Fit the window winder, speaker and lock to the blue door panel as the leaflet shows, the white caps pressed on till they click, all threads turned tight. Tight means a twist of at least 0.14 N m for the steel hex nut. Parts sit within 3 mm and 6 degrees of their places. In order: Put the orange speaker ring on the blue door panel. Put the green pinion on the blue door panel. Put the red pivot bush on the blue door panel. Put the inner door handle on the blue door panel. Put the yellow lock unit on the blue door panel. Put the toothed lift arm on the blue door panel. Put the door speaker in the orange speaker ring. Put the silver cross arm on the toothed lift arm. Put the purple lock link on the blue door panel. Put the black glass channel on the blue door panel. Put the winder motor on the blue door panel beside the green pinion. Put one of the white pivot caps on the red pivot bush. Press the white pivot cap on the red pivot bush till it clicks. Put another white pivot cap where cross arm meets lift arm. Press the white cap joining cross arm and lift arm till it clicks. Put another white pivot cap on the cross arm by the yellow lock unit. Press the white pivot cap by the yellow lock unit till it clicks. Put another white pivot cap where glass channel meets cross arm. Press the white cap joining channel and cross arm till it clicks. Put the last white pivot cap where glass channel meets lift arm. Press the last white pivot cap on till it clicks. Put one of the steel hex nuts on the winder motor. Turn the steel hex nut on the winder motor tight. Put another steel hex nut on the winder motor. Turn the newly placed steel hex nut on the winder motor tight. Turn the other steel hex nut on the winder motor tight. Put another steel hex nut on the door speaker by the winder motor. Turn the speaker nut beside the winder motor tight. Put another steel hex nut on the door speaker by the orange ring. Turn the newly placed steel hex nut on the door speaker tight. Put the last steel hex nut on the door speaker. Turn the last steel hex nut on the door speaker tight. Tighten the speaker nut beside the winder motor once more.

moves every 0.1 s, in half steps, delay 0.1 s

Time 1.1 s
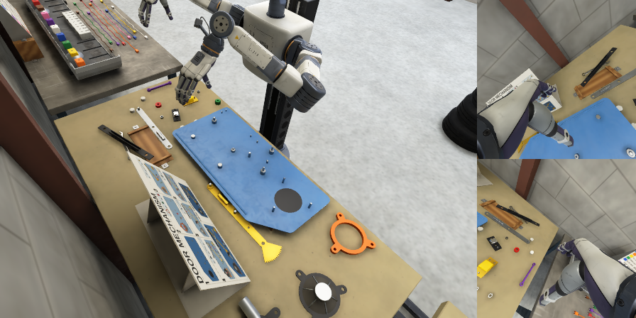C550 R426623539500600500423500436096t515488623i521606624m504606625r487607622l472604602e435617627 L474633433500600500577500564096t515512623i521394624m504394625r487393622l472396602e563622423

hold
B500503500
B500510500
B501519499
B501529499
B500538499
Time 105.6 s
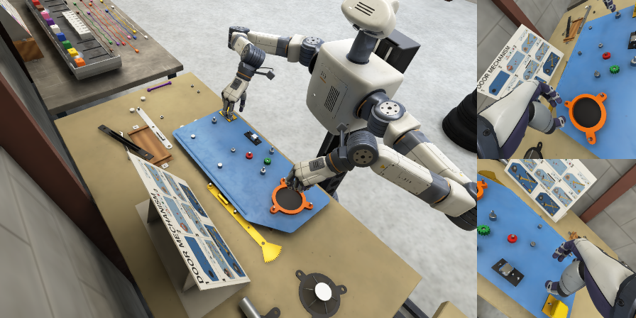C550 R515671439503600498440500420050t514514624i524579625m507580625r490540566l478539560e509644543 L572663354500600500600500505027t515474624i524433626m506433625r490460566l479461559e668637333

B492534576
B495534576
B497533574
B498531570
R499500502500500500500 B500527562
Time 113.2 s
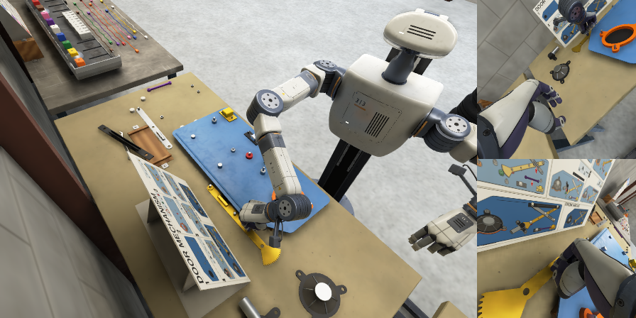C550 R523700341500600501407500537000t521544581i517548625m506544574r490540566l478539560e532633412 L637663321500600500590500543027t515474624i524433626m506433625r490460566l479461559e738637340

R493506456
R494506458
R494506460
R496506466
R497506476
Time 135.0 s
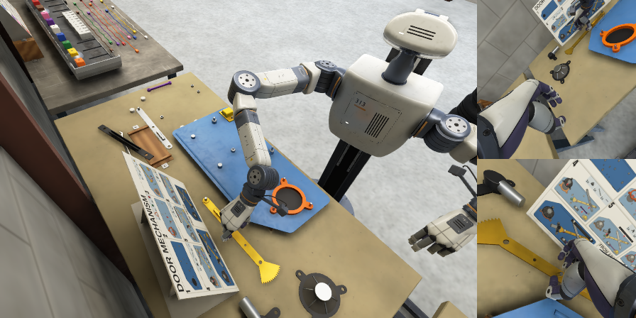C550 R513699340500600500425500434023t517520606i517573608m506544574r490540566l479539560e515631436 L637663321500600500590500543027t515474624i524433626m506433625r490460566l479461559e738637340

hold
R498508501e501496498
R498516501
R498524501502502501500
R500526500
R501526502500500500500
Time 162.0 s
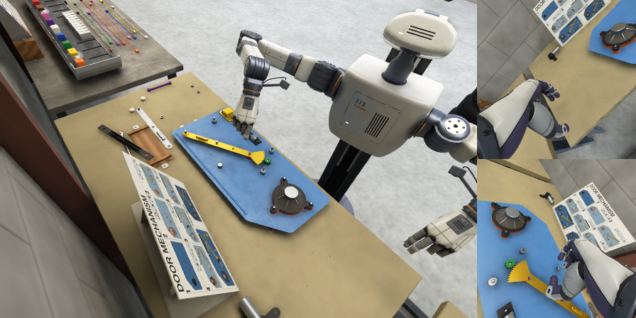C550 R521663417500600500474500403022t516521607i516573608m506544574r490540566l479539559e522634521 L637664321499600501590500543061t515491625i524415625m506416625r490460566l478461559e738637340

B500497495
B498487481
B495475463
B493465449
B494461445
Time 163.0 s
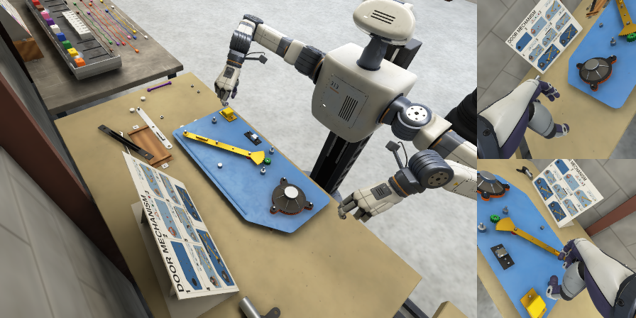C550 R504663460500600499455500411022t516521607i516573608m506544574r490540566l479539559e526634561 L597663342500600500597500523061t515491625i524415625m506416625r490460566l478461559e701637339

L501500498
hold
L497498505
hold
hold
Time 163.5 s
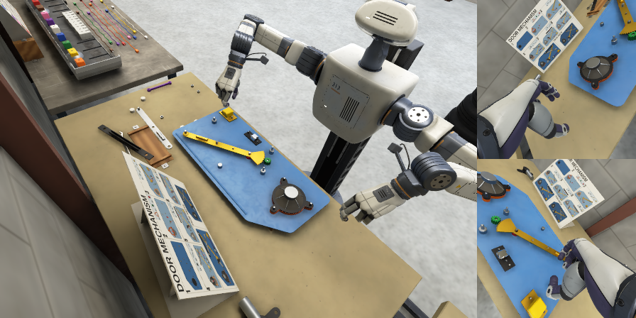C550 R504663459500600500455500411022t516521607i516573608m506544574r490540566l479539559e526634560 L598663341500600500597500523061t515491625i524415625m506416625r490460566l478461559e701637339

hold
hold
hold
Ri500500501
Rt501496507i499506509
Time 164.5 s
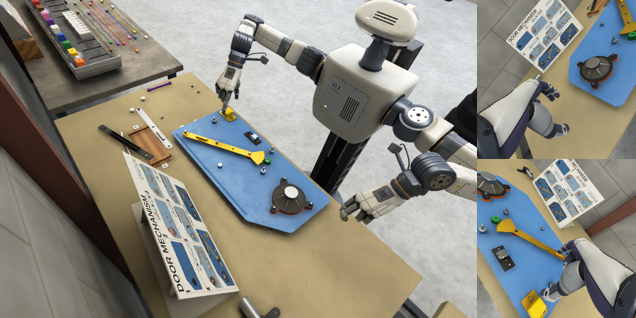C550 R504663458500600500455500411069t516490623i515605624m506544574r490540566l479539559e526634560 L598664341500600500597500523061t515491625i524415625m506416625r490460566l478461559e701637339

Rt499497499
hold
Ri500501500
R494502495t500514501i500486501
R481508485500498500500t500517502i500483502
R461518468500496500500t500516501i500488501
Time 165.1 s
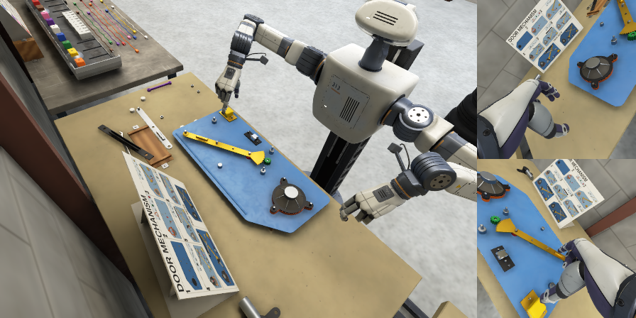C550 R502664457500600500456500410051t515501625i516591626m506544574r490540566l479539559e525634559 L598664341500600500597500523061t515491625i524415625m506416625r490460566l478461559e701637339

R439528452500492500500t500513500i500489500
R423534440500490500500t500512500i500489500
R415538432500490500500t500513500i500489500
R415540432498490501500t500511500i500489500
R426538441498492501500t500509500i500488500e459488435
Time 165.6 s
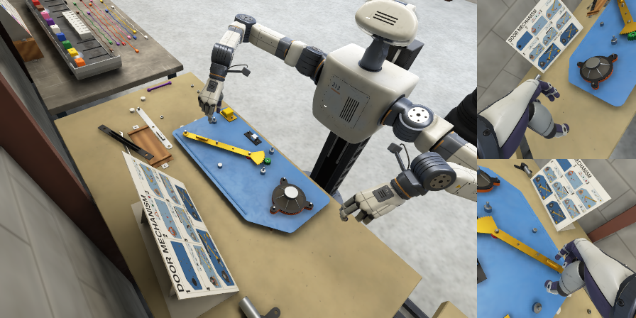C550 R485672443501600500463500407028t515518625i516578626m506544574r490540566l479539559e514630545 L598664341500600500597500523061t515491625i524415625m506416625r490460566l478461559e701637339

R443536457499494502500t500508500i500489500e473490454
R467538474t500504500i500494500
R486540488t500503500i499496500
R495540497500500500500t500501499i500497499
R498534501t500506499i500492498m500500499r500500499l500500499
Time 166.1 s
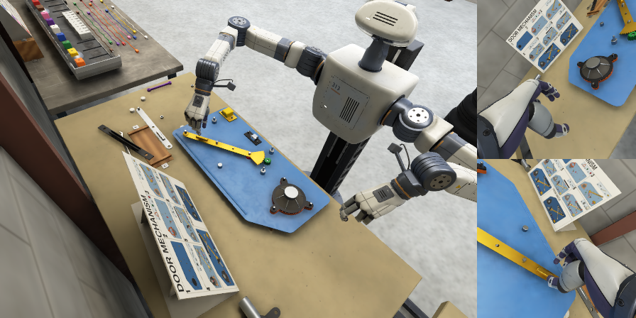C550 R477681437500600500465500406015t515525624i515567626m506544574r490540566l479539559e509630538 L598664341500600500597500523061t515491625i524415625m506416625r490460566l478461559e701638339

R500520500t500502500i500499500m500500501r500500501l500499500
Ri500502500
Rm500500501r500500501l500500501
hold
hold
R500506500
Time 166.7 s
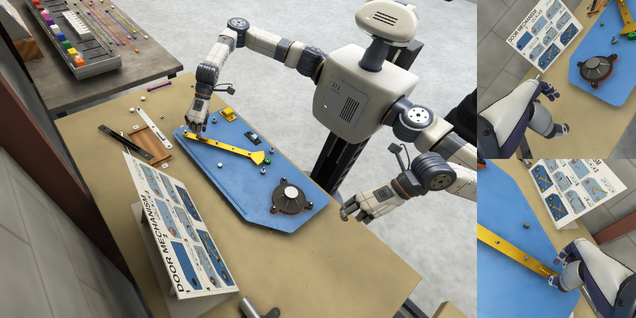C550 R477684436500600500465500406013t515527624i516566625m506544575r490540566l478539560e509631538 L598664341500600500597500523061t515491625i524415625m506416625r490460566l478461559e701638339

R500516500
R501522502
R500522500
R500520500
R500520500501500502500
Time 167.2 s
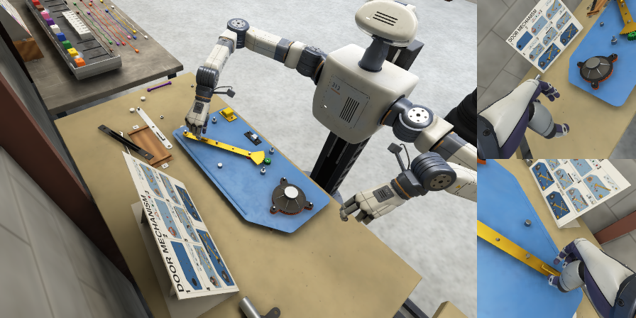C550 R477688437500600500465500406013t515527624i516566625m506544575r490540566l478539560e509632538 L598664341500600500597500523061t515491625i524415625m506416625r490460566l478461559e701638339

R500514500
hold
hold
hold
Rt500506500i500497501
hold
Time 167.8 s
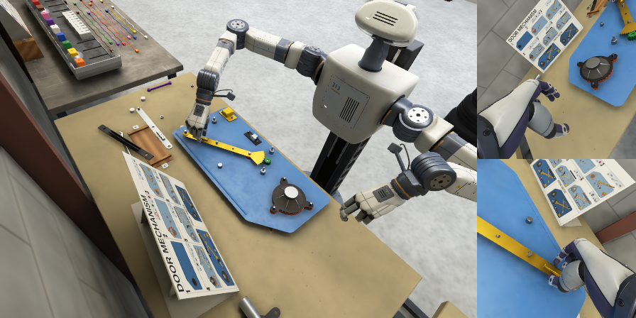C550 R477690437499600500465500406010t515530624i516565626m506544575r490540566l478539560e509633538 L598664341500600500597500523061t515491625i524415625m506416625r490460566l478461559e701638339

Ri500496500
Rt500505500i500493500
Rt500504500
Rt499502500i500494500
Rt500499500i501493500
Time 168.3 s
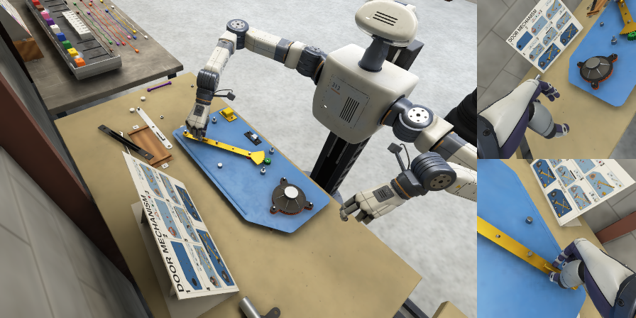C550 R477690437499600500465500406002t515534625i516559626m506544575r490540566l478539560e509633538 L598664341500600500597500523061t515491625i524415625m506416625r490460566l478461559e701638339

Rt500504499i501495499
Rt501509497i502492496m500500498r500500498l501500498
Rt501515496i502489495m500500497r500500497
Rt501515495m500500497l501500497
Rt501515496i502487496m500500497r500500497
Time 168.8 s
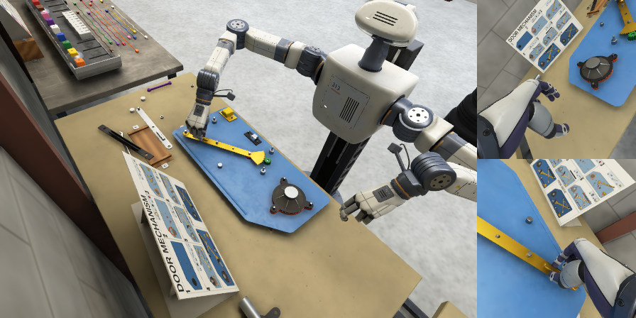C550 R477690437499600500465500406000t515535624i516558626m506544572r490540564l479539557e509633538 L598664341500600500597500523061t515491625i524415625m506416625r490460566l478461559e701638339

Rt501513496i502486495m500500497r500500497l501500497
Rm500500497r500500497
hold
Rm500500497r500500497l500500498
hold
hold
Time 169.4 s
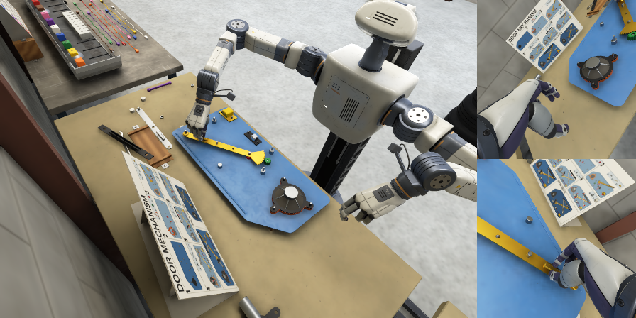C550 R477690437499600500465500406000t515535625i516557626m506544567r491540559l479539553e509633538 L598664341500600500597500523061t515491625i524415625m506416625r490460566l478461559e701638339

R501500502m500500497r500501498l500501498
R501500504500502500500
R502500506500504500500
R502500506m500501498r499501499l500501499
hold
hold
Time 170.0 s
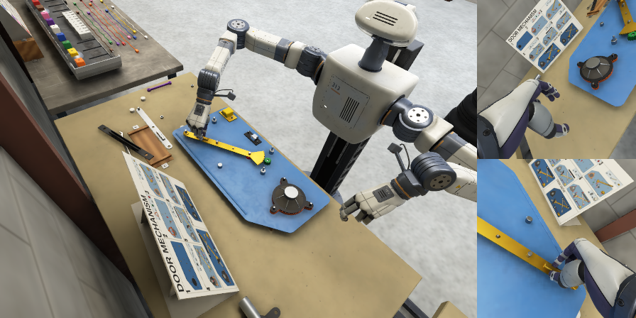C550 R477690438499600500464500407001t515535625i516557626m506545563r490541557l478541551e510633539 L598664341500600500597500523061t515491625i524415625m506416625r490460566l478461559e701638339

Rt502513496r500502499l500501500
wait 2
Rt501507498i501493498
Rt499500500i499500500r500499500
Rt500498500i500502500l500499500
Rt500496500i500504500
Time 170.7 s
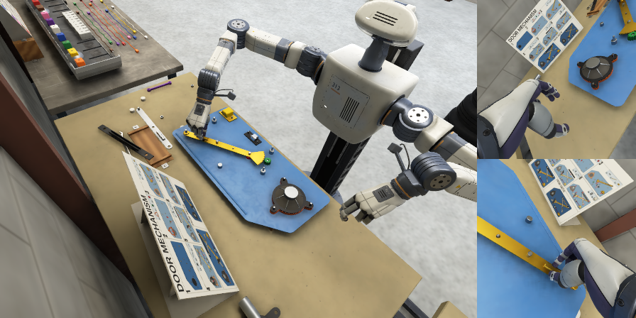C550 R477690438499600500464500407003t515534625i516559626m506545563r490542556l478542551e510633539 L598664341500600500597500523061t515491625i524415625m506416625r490460566l478461559e701638339

Rt500490500i499511499m500500502r500499502l500499502
Ri499510499m500501504r500497503l501499504
Rt500495499i499506499m500500505r500499506l501499503
Ri500501500m500497506l501499505
Rt500501500i500499500m500497505r500500503
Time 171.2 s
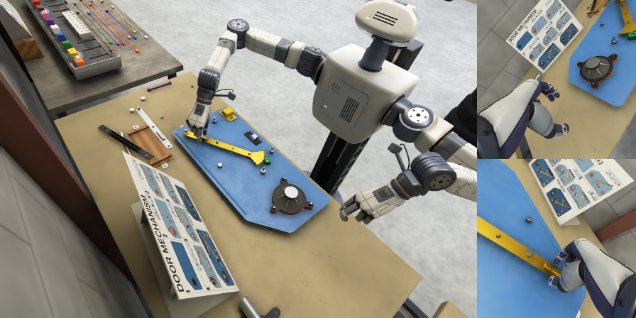C550 R477690438499600500464500407016t515526624i515569625m507544568r490540561l479540555e510633539 L598664341500600500597500523061t515491625i524415625m506416625r490460566l478461559e701638339

Rm500499505r500500502l500499504
Rr500500502l500500502
Ri500499500r500500502
Rm500501502r500500502l500500501
Rr500500502
R502492499
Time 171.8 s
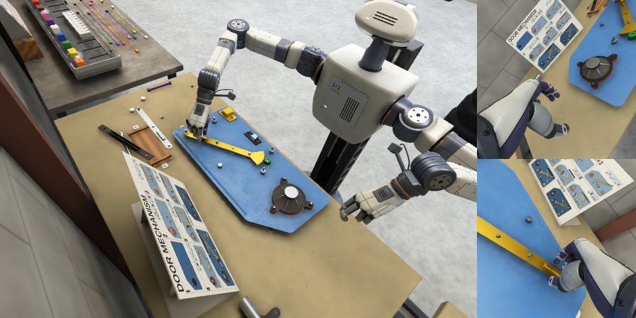C550 R477690438499600500464500407015t515526625i515568625m507544574r490540565l478539559e510633539 L598664341500600500597500523061t515491625i524415625m506416625r490460566l478461559e701638339

R502476499
R500456500
R500440500
R500438500
R500448500
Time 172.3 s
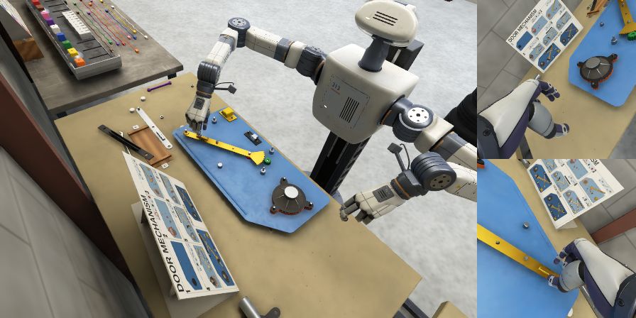C550 R478680438499600500464500407015t515526625i515568625m507544574r490540566l478539560e510631539 L598664341500600500597500523061t515491625i524415625m506416625r490460566l478461559e701638339

R500466500
R500484500
hold
hold
R490500501500512500500t500495500i500505500e499494498
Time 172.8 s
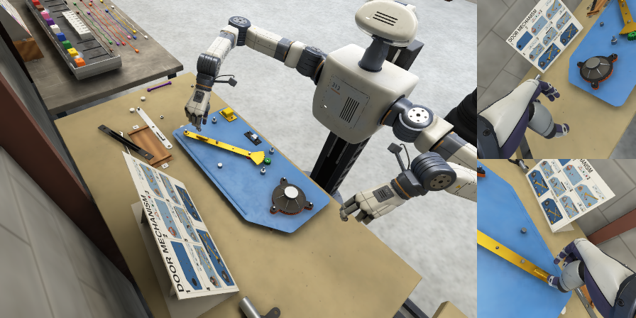C550 R478675438499600500464500407015t515526625i515568625m507544574r490540566l478539560e510630539 L598664341500600500597500523061t515491625i524415625m506416625r490460566l478461559e701638339

R480500504500526500500t500483500i500517500e499492496
R466500506500544500500t500478500i500522500e499490496
R459500510500556500500e498488492
R451500511500564500500
R448500509500568500500
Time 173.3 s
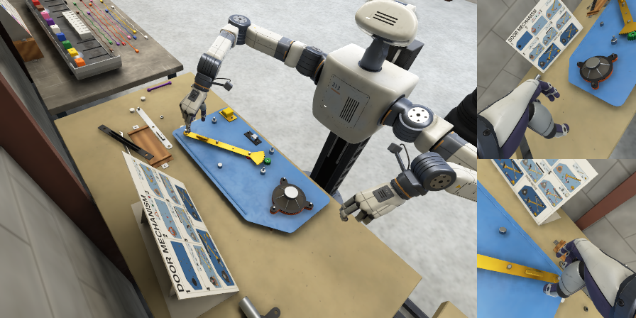C550 R468675440500600500428500430048t515504625i515590626m507544574r490540566l478539560e510627537 L598664341500600500597500523061t515491625i524415625m506416625r490460566l478461559e701637339

R447500510500570500500
R447500510500570500500
R447500510500570500500
R447500510500572500500
R447500510500572500500e483482444
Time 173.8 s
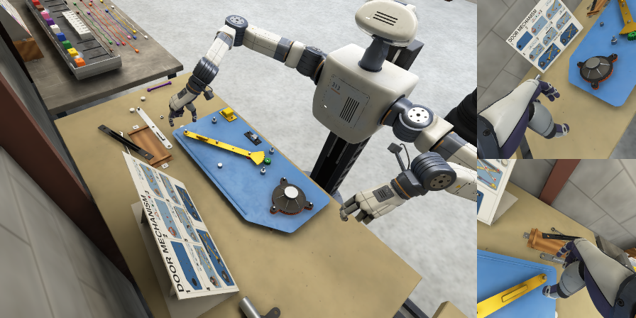C550 R456675442501600500403501477049t515503625i515590625m507544574r490540566l478539560e506625528 L598664341500600500597500523061t515491625i524415625m506416625r490460566l478461559e701637339

R448500509501570502500
R447498512501570502500
R447502512502572499500
R447500510502572499500
R448500509500570500500
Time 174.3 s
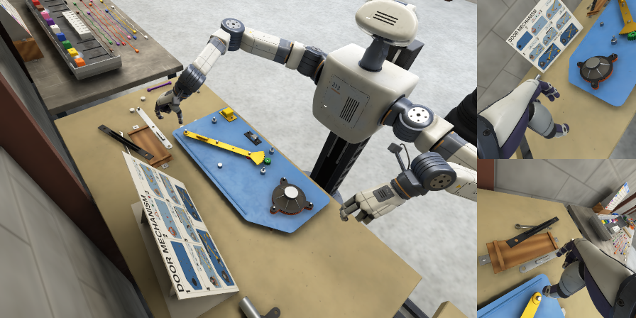C550 R442675445501600500410501543049t515503625i515590625m507544574r490540566l478539560e502623511 L598664341500600500597500523061t515491625i524415625m506416625r490460566l478461559e701637339

R450502509501566502500e492500419
R453504510501562502500e496500418
R463514509502548501500
R475524506500534500500
R487534504500518500500
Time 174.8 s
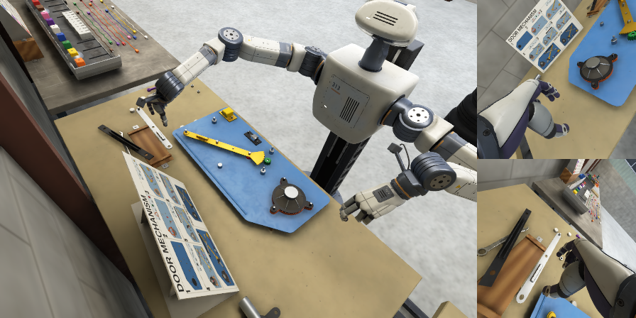C550 R433678447500600500435501576049t515503625i515590625m507544574r490540566l478539560e501625494 L598664341500600500597500523061t515491625i524415625m506416625r490460566l478461559e701637339

R492542502500510500500
R496550501
R498554499500502500500
R500552500
R500544500
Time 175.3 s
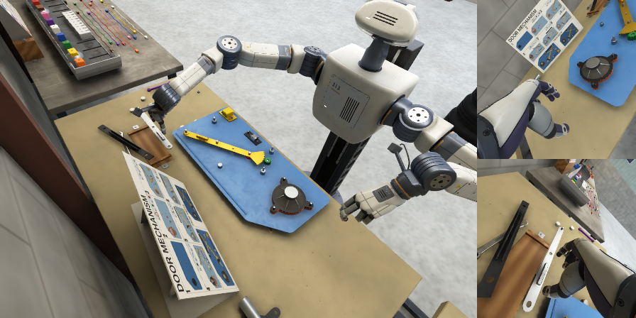C550 R432689447500600500438501578049t515503625i515590625m507544574r490540566l478539560e500631492 L598664341500600500597500523061t515491625i524415625m506416625r490460566l478461559e701637339

R500528500
hold
hold
hold
R500510500
R500522500501500502500
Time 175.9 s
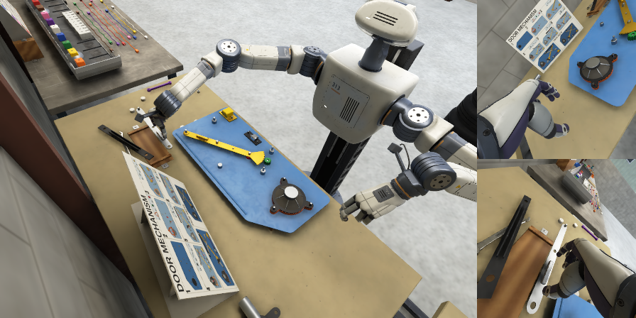C550 R432693447500600500438500578049t515503625i515590625m507544574r490540566l478539560e500633491 L598664341500600500597500523061t515491625i524415625m506416625r490460566l478461559e701637339

R500528500
R500524500
R500520500e501500496
R500518500e501500496
R500512500
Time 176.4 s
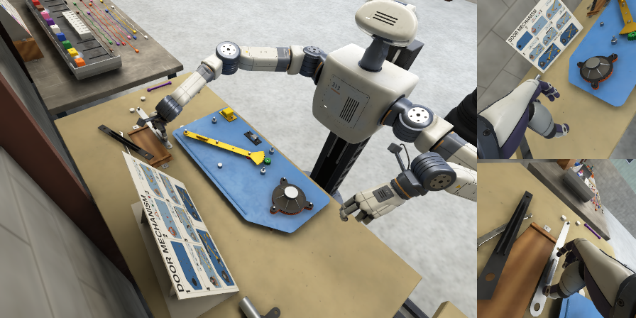C550 R432699447500600500438500578049t515503625i515590625m507544574r490540566l478539560e500634491 L598664341500600500597500523061t515491625i524415625m506416625r490460566l478461559e701637339

hold
hold
Rt500504500i500495500
hold
hold
R500504500t500504500i500495500
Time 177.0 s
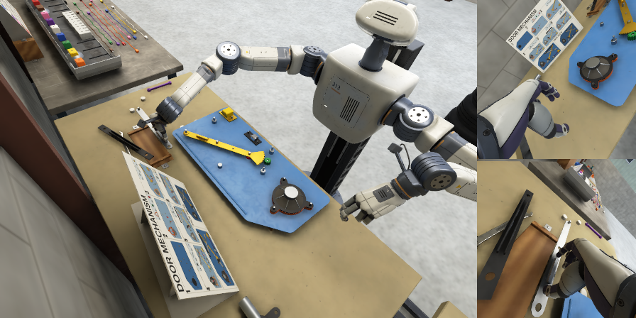C550 R432699447499600500438500578044t515506624i515586625m507544574r490540566l478539560e500635491 L598664341500600500597500523061t515491625i524415625m506416625r490460566l478461559e701637339

Rt500504500i500495500
Ri500495500
Rt500504500i500495500
Rt500504500i500495500
Ri500495500
Rt500499500i500495500
Ri500499500
Rt501507500i501493500m500500499r500500499l501500499
Rt501514499i501486499m500500497r500500497l501500497
Rt501520498i502481497
Rm500500497r500500497
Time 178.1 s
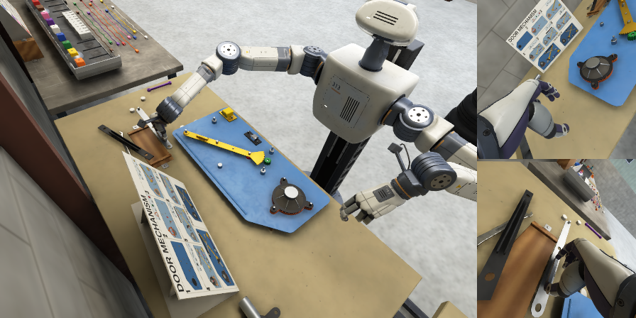C550 R432699447499600500438500578037t515510624i515580625m507544572r490540564l479539557e500635491 L598664341500600500597500523061t515491625i524415625m506416625r490460566l478461559e701637339

Rt501520498i502480497m500500497r500500497l501500498
Ri502480497m500500497l501500498
Rm500500497r500500497l500500498
Rm500500497r500500497l500500498
hold
Rm500500497r500501498l500501498
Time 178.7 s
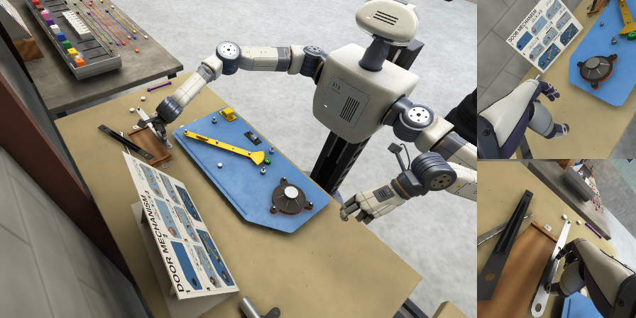C550 R432699447499600500438500578037t515510624i515580625m507544567r491540559l479539554e500635491 L598664341500600500597500523061t515491625i524415625m506416625r490460566l478461559e701637339

hold
Rm500500497r499501498l500501498
hold
R500498500
R500490500m500501499r500502499l500501499
R500480500
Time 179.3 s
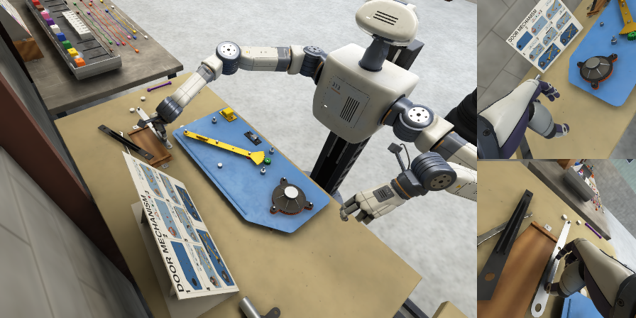C550 R432699447500600500438500578037t515510624i515579625m507544563r490541557l478541551e500635491 L598664341500600500597500523061t515491625i524415625m506416625r490460566l478461559e701637339

R500472500
R502462499
R502452499
R500440500
R500430500502498501500
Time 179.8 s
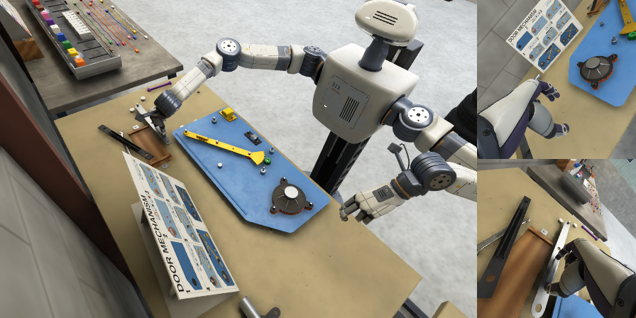C550 R432690447500600499438500578037t515510624i515580625m507545563r490542556l478542551e500631492 L598664341500600500597500523061t515491625i524415625m506416625r490460566l478461559e701637339

R502422499
R506422498502496499500
R508434500500492500500e504466513
R511448501501486502500e503470522
R515468502501480502500e502480533
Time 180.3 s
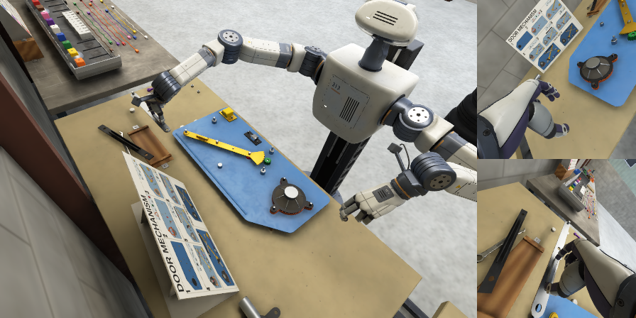C550 R434672447500600500432500573037t515510624i515580625m507545563r490542556l478542551e501623495 L598664341500600500597500523061t515491625i524415625m506416625r490460566l478461559e701637339

R521480500502474501500e501488537
R523492501502470499500e503490545
R525496501500470500500
R525498501500470500500
R525498501500468500500
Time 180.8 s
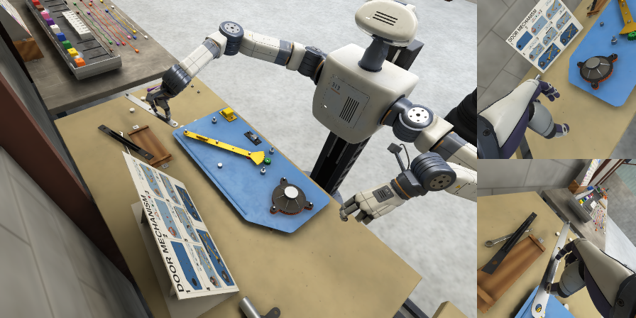C550 R439671447500600500417500556037t515510624i515580625m507545563r490542556l478542551e501621505 L598664341500600500597500523061t515491625i524415625m506416625r490460566l478461559e701637339

R525498501500468500500
R523498501501468502500
R525496499501468502500
R525498501500468500500
R525498501500470500500
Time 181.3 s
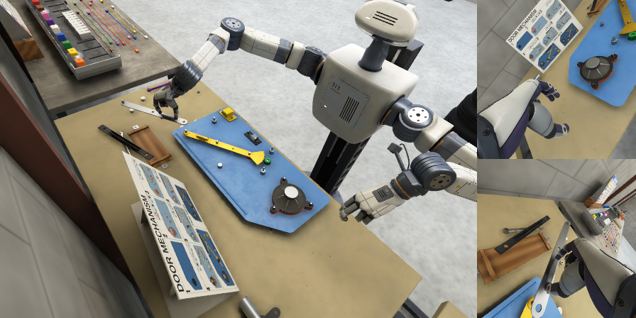C550 R445671447500600500405500532037t515510624i515579625m507545563r490542556l478542551e503622516 L598664341500600500597500523061t515491625i524415625m506416625r490460566l478461559e701637339

R523498501501470502500e510500539
R525498501501468502500e509500537
R525498501500468500500e509504537
R525496501498468501500e512502538
R525498501498470501500
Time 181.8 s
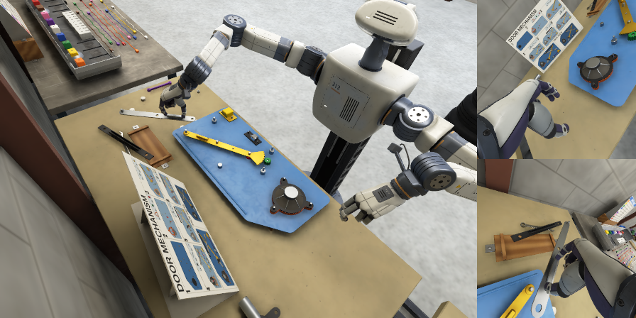C550 R451671447500600500400500503037t515510624i515579625m507545563r490542556l478542551e505622525 L598664341500600500597500523061t515491625i524415625m506416625r490460566l478461559e701637339

R525498501501470502500
R525498501501468502500
R523496501500468500500t503520498
R523496501498468501500
R525498501498468501500
